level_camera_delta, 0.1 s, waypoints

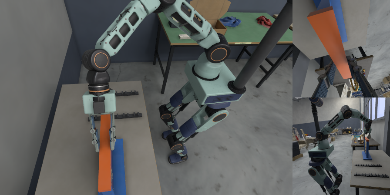R -103 539 243, 9 82 -57, 99 0 15, 35. Base. Camera 838, 6 76 65, 100 -7 0

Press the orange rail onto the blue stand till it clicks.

R500500500500500501530 B500500500
